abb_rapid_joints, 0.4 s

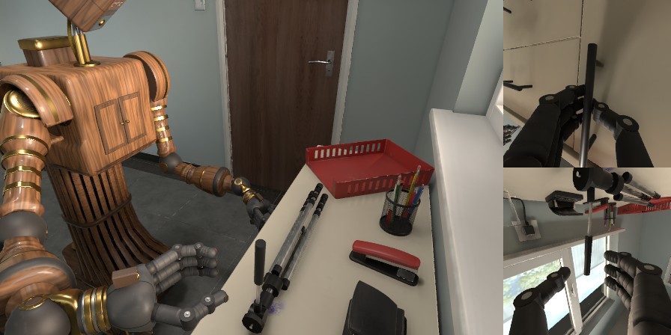R joints 45 38 54 109 -66 -164, 773 -433 533, 73 69 0, -69 73 0, 51, tips 0 -35 145, 23 34 146, 0 34 146, -23 34 146. L joints 9 -7 82 -124 33 24, 694 72 223, 84 -49 -23, 51 86 0, 0, tips 0 7 144, 23 -5 146, 0 -6 147, -23 0 144. Torso joints 572. Camera 975 -704 911, -38 79 -48, 90 43 -1
T_ROB_R: MoveAbsJ [45.4,37.6,54.4,109.4,-65.9,-163.9], vmax, fine, tool0;
T_ROB_R: g_MoveTo 51.1;
T_ROB_R: Set_thumb [0.0,-35.0,144.7];
T_ROB_R: Set_index [23.0,33.8,146.3];
T_ROB_R: Set_middle [0.0,33.8,146.3];
T_ROB_R: Set_ring [-23.0,33.8,146.3];
T_ROB_L: MoveAbsJ [9.0,-6.5,81.9,-123.9,32.6,24.2], vmax, fine, tool0;
T_ROB_L: g_MoveTo 0.0;
T_ROB_L: Set_thumb [0.0,6.7,143.8];
T_ROB_L: Set_index [23.0,-4.6,146.2];
T_ROB_L: Set_middle [0.0,-6.2,146.9];
T_ROB_L: Set_ring [-23.0,0.5,144.3];
Set_torso [571.8];

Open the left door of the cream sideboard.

T_ROB_R: MoveAbsJ [45.1,37.8,55.0,109.6,-65.7,-163.6], vmax, fine, tool0;
T_ROB_R: g_MoveTo 51.5;
T_ROB_R: Set_thumb [0.0,-35.4,144.7];
T_ROB_R: Set_index [23.0,34.2,146.3];
T_ROB_R: Set_middle [0.0,34.2,146.3];
T_ROB_R: Set_ring [-23.0,34.2,146.3];
T_ROB_L: MoveAbsJ [5.0,-3.4,87.4,-118.6,39.9,21.5], vmax, fine, tool0;
T_ROB_L: Set_thumb [0.0,-13.1,131.8];
T_ROB_L: Set_index [23.0,6.7,141.2];
T_ROB_L: Set_middle [0.0,7.0,140.8];
T_ROB_L: Set_ring [-23.0,6.5,141.2];
